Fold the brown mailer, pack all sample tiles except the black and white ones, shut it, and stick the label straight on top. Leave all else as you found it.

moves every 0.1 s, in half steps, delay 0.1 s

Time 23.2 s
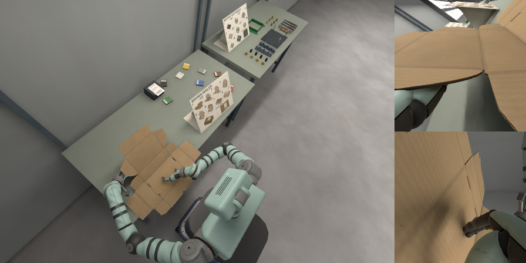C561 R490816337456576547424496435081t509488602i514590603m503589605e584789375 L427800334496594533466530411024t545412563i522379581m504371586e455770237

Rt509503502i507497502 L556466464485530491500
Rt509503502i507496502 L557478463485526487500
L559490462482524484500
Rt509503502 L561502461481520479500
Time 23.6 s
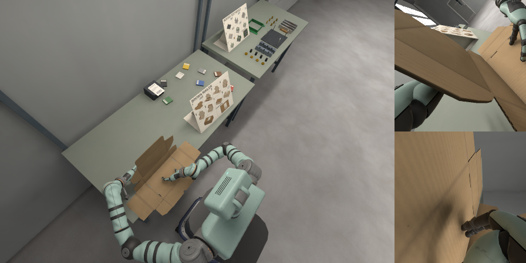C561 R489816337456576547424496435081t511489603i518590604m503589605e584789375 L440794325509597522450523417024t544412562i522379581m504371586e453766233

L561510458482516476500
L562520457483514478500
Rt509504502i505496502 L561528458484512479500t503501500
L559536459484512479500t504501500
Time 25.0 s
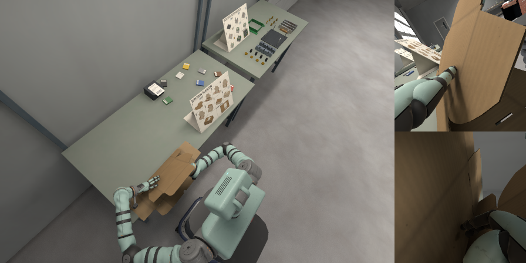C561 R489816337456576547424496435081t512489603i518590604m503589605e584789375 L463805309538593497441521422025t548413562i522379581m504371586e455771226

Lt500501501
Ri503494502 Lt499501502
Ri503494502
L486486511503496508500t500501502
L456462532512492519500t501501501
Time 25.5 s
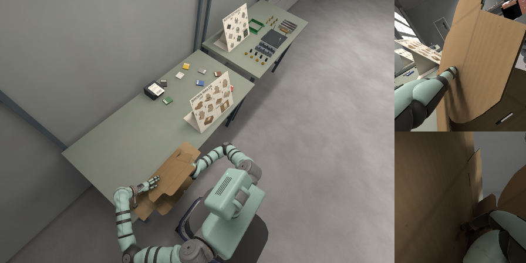C561 R489816337456576547424496435081t512489603i518589604m503589605e584789375 L461804310536593498442521422026t548414563i522379581m504371586e455770226

L434452546518488524500t500500501
L426456552520486525500
Rt510506502 L430468550521484527500t499499500
L433482544521480527500t499499499
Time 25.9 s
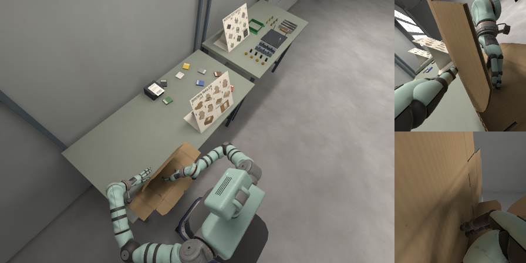C561 R489816337456576547424496435081t513489603i518589604m503589605e584788375 L445795321518597514446522419026t548414564i522379581m504371586e453766233

L431494538520476522500
Ri502495502 L426508532519472515500t501500499
Rt510506501 L423518512517472512500t500500499
L417522481513476507500
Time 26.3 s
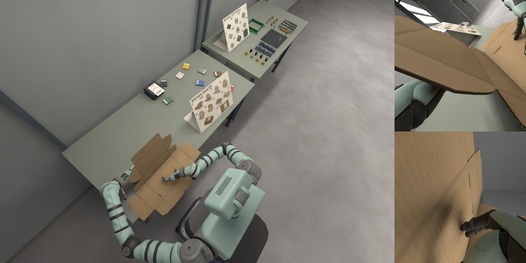C561 R489816337456577547424496435081t512489603i518589604m503589605e584788375 L428797328502596529459527413025t547413563i522379581m504371586e454769235

L420518453508484504500
Rt511507502 L432506429
Rt512507502 L450492412498504501500
L470480407493514501500
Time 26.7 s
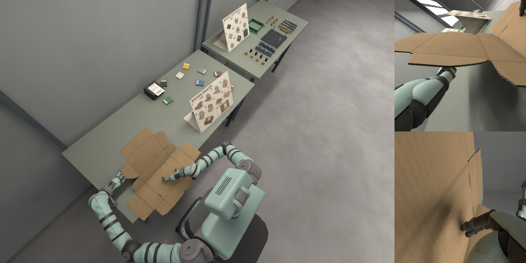C561 R490816337456576547424497435081t512489603i518589604m503589605e584788375 L413799314499595532463530412025t547413562i522379581m504371586e454768229

L496476410488520497500
L523476419484526489500
L530482441486522488500
L518490474
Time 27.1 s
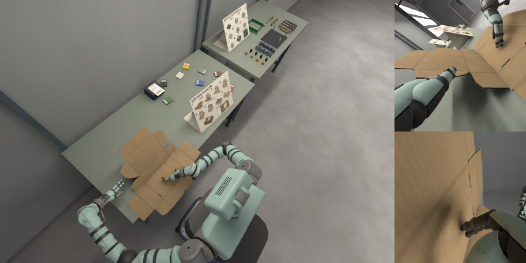C561 R490816337456576547424497435081t512489603i518589604m503589605e584788376 L415794296508597523450524417025t547413562i522379581m504371586e452763221

Rt512508502 L506496495496504498500
hold
hold
R501504502e507506489 L504490502500500500500
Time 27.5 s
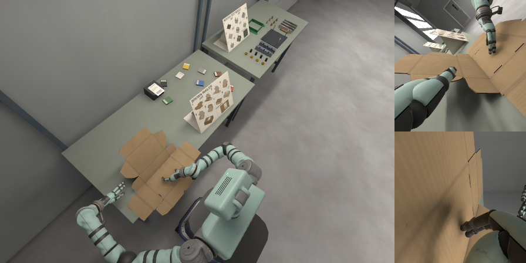C561 R490816337456576547424497435081t513489603i518589604m503589605e584788376 L416794295509597521449523417025t547413562i522379581m504371586e452763221

R501488502e511498481 L503474500e505482506
R503468500500502503500e512478480 L503458500501500502500e510466513
R503452498i499500500e511462481 L504446499e512456516
R504444499t494497500i498504499e508458484 L506442498e512454519
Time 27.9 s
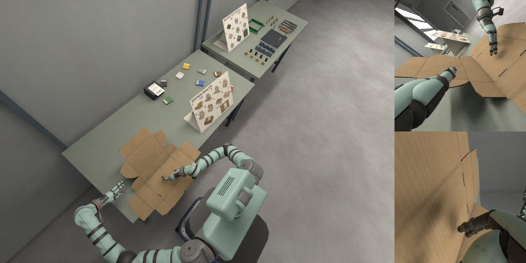C561 R489809337456576548424496435078t524496605i520584606m503589605e586784372 L416786295509597522449523417025t547413562i522379581m504371586e453756222

R504452499500500500500t490494499e506460485 L504454499e512458521
R502464499t490494499i499504499e506460488 L501466502e511460524
R500470500e507460487 L501470502e511460524
R501478502499500498500e509466485 L503480500e514466525
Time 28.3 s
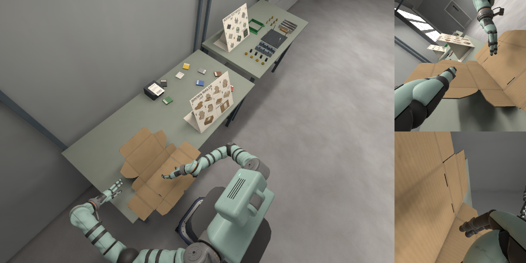C561 R489800337456576548424496435081t514491604i518588604m503589605e588775369 L416777295509597522449523417025t547413562i522379581m504371586e456747225

R503492500e507484489 L503494500e508484519
Re502500496 L503500500499500498500e501498512
hold
hold
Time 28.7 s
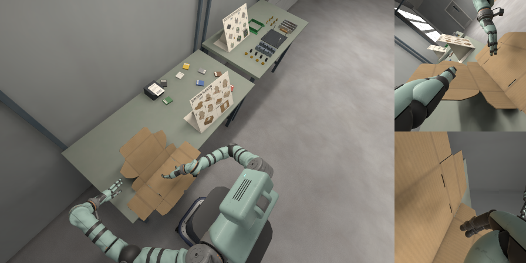C561 R490800337457577547424497435081t513490603i518589604m503589605e589774367 L416777295510597522449524417025t547413562i522379581m504371586e457745228

hold
hold
hold
R500502503494498495500 L537518476503498498500
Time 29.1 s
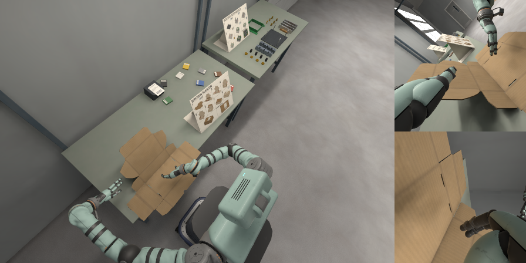C561 R489800337456577547424497435081t513490603i518589604m503589605e589774367 L416777295509597522449523417025t547413562i522379581m504371586e457745227

R495508506489496489500 L568540454508496494500
R491508505487496487500 L579546446509498493500
R491508505486496488500 L582546446509498493500
R494508505486496488500 L582548449511498491500
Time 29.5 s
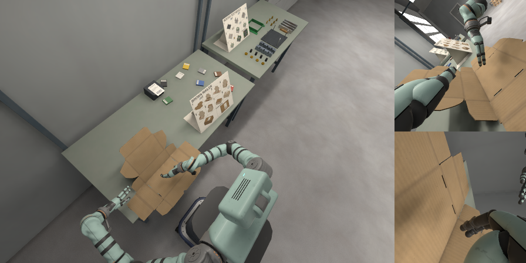C561 R488803338463585538425497433081t513490603i518589604m504589605e585770371 L432787285512595528453530417025t547413562i522379581m504371586e466759207

R493508508487496487500 L582548449511498491500
R493508508487496487500 L583548451510498490500
R493508508486496488500 L584548455510498490500
R493508508486496488500 L586550464513498490500
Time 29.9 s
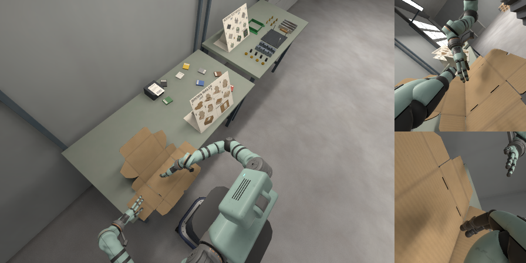C561 R486805339470591528427497431081t513490603i518589604m504589605e581765373 L450798274517592536457539419025t547413562i522379581m504371586e482769191

R492508506486496488500 L590552473515496491500
R492510506487496487500 L592550484517496489500
R492508506487496487500 L591550493520498490500e591546493
R493508508486496488500 L591552500520498490500e594544503
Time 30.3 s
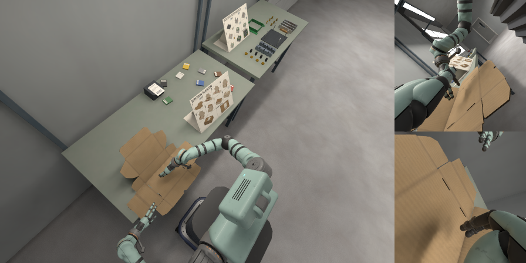C561 R484808340479596518429497429081t513490603i518589604m504589605e577761374 L470810271522585548462553424025t547413562i522379581m504371586e502779185

R495510506486496488500 L594550503520498490500
R495512506489496489500 L594550503520496490500
R495514504491496492500 L591552503520496490500
R498512501494498495500 L587556508520498490500
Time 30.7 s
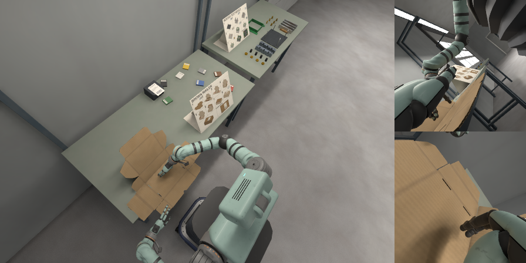C561 R483812341486599508431496427081t513490603i518589604m504589605e573760374 L490821272527574562469567433025t547413562i522379581m504371586e523786187

R501510502 L581562513518496491500
R501510502 L564570524515496493500
R500510500 L547576537512496496500
R502512499 L529566554508498497500e488520560
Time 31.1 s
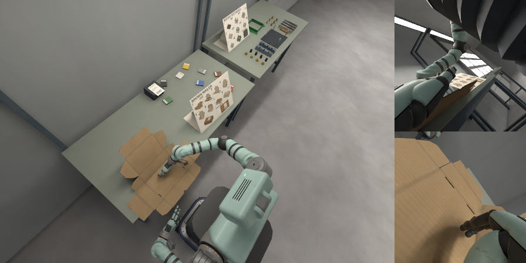C561 R482814341487599507431496427081t513490603i518589604m504589605e572761373 L505837278529563572475577441025t547413562i522379581m504371586e533791197

R502512499 L516546566503500498500e471516558
R502512499 L503518576502502499500
R503514500 L496496576500504500500
R502514503 L494492548
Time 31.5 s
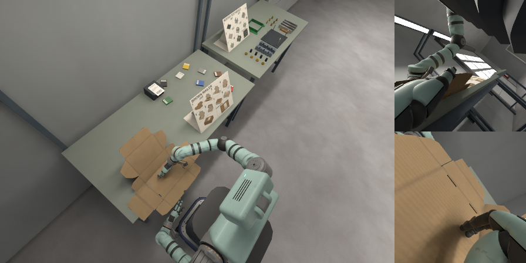C561 R482816341488599507431497428081t512488602i518589604m503589605e572762372 L506843294531561573476579444025t547413562i522379581m504371586e527793211

R504514505 L497494515
Rt501503501 L500496503498500501500
L500498500
Rt502503501
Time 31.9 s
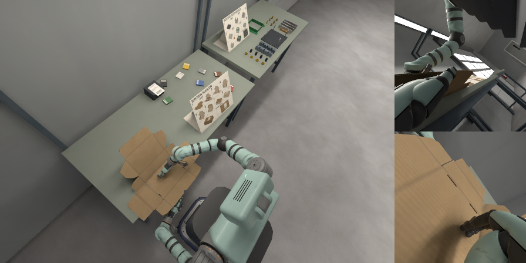C561 R482816341488599508431497428081t512488603i518589604m503590605e572762372 L506843296531562572475579444025t547413562i522379581m504371586e526794212

Rt502504501 L499488498498500501500
L496458495491500505500e497492454
L492434493482498506500e493486432
Rt502505501 L486426495479498509500
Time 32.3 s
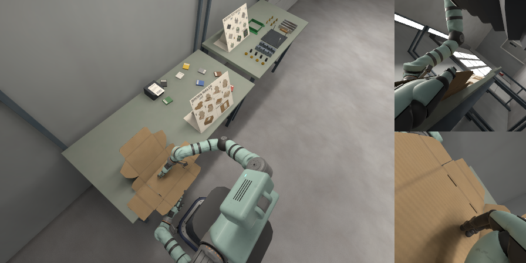C561 R482816341488599508431497428081t512488602i518589604m504590605e571761372 L505835295529568567473573437024t547413562i522379581m504373588e526792203

L477424503476498511500
L467428510471498512500m498496495
Rt503505501 L463436514470500511500m497495494
Rt503506501 L457446516469500512500m497494493
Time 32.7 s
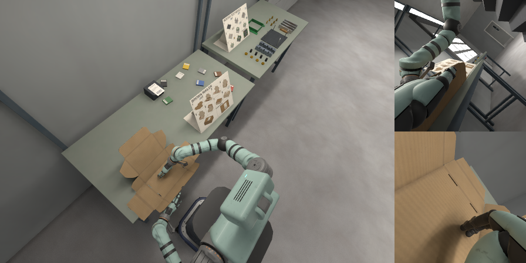C561 R482816341488599508431498428081t512489603i518590604m503591605e571761372 L498821295521584551467555423023t547413562i522379581m506376590e515788195

L452456520467500513500m496495494
Rt503507501 L448468525467500513500m495494493e421484531
Rm501498501 L448484528467498513500m495494493e429486542
Rt504506501i500499500m501497501 L451504531469494512500m494494494
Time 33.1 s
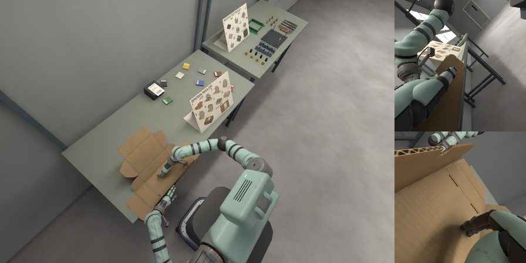C561 R482816341488599509431498428081t512490602i518590604m503591605e571761372 L488815299511595528462530412025t547413562i522379581m508371585e497784201

Rt504505501 L458518528475492510500
L475514517485494507500m493499498
Rt504505501m501496501 L491506505494496502500m492501501
hold
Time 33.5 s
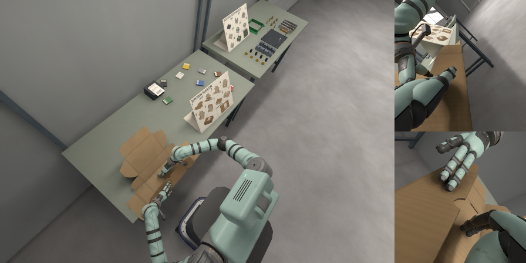C561 R482816341488599508431498428081t512489602i518589604m503591605e571761372 L482817302505598518463518409027t547413562i522379581m509367579e492783206

Rt504505501 Lm491503504
L499500498499498498500m490504505
Rm502495500 L511488484509500493500m489504506
L524482469520502490500m489504506
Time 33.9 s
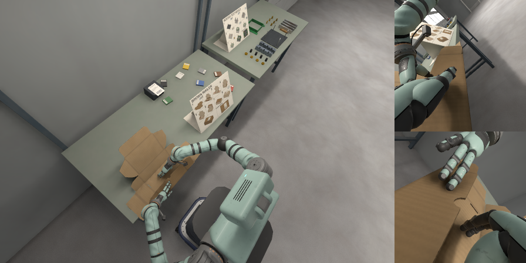C561 R482816341488599508431498428081t513489602i518589604m503591605e571761372 L483816301508597521463523410027t547413562i522379581m504368582e493783204

Rm502495501 L532494460526502488500m491504504
Rm501496501 L530510457529500485500m494504504
L522520450530500487500m495504503e570510453
L512520440524500489500m496502501e564502455
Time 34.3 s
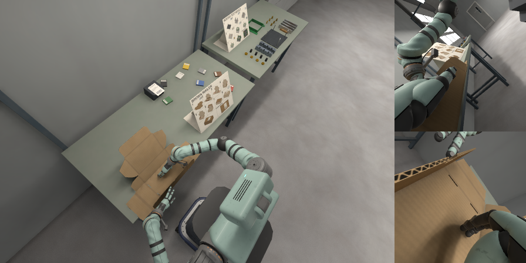C561 R482816341488599508431498428081t513489602i518589604m504590605e571761372 L490816292517589542465545418024t547413562i522379581m496372587e506784192

L498502426509500495500m498501500
L486480414496500501500m504499499
L483472409490500503500m507498499
L485474418490500503500m507498499
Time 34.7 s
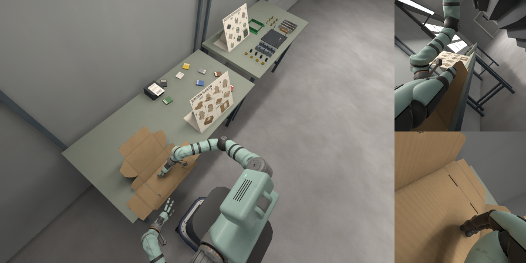C561 R482816341488599508431498428081t513489602i518589604m504590605e571761372 L488814273517589543466546418024t547413562i522379581m498373586e510777178

L492484453m505499499
L497494487
Rt504505501m500496502 L499498498
hold
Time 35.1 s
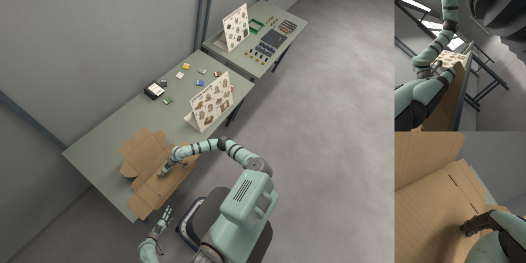C561 R482816341488599508431498428081t513489602i518589604m504590605e571761372 L487812267517590541465544417025t547413562i522379581m503372586e510774173

Li500499498
L501498502t505502501i500499499
Lt520519509i499501501m501502502
Lt524548523i497504504m500505503
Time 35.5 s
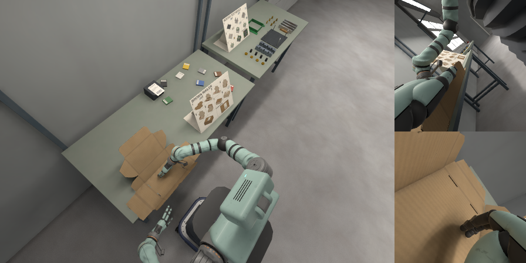C561 R482816341488599508431497427081t513489602i518589604m503589606e572761372 L487812267517590541465544417029t553417564i522379581m503372586e510774173

Lt504575532i496507506m500514505
Lt467589525i497509506m500514503
Rm501497500 Lt445575508i498507504m500509501
Lt456544496m500505500
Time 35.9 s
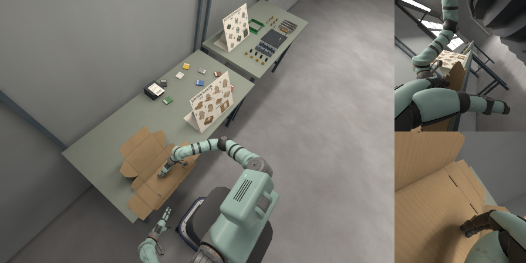C561 R482816341488599508431497427081t513489602i518589604m503589606e572761372 L487812267517590541465544417080t539508599i518389589m503387591e510774173

Lt474523490m500502500
hold
hold
Lt498502497
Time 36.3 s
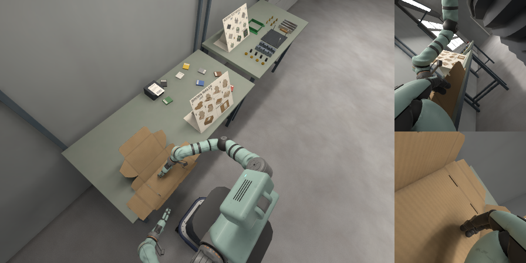C561 R482816341488599508431498428081t513489602i518589604m504590605e571761372 L487812267517590541465544417080t514530590i518390589m503389591e510774173

hold
hold
L498500501498502501500
L487504500489508506500
L475506497480514510500
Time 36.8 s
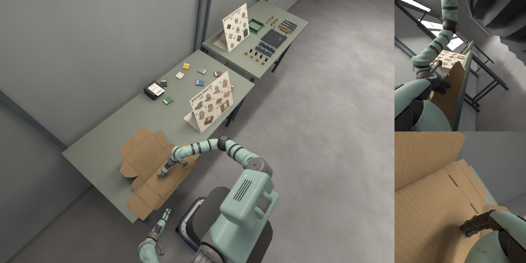C561 R482816341488599508431498428081t513489602i518589604m504590605e571761372 L486812267516591539464542417080t513531589i518390589m503389591e507773173

Rt505505501 L471508495477516513500
L471510495475516514500
Rm500497501 L471508495475516514500
L471508495475518514500
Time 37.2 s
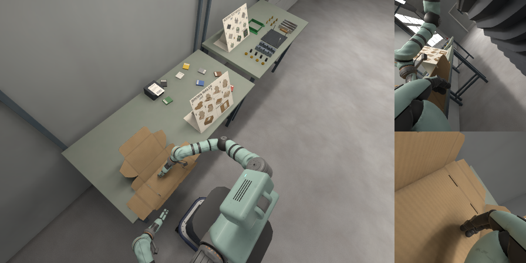C561 R482816341488599508431498428081t513489602i518589604m504590605e571761372 L479815265511597521450523417080t513531589i518390589m503389591e495768177

L471510495477518516500
L472508496480516513500
L484502499486510508500
L497498500
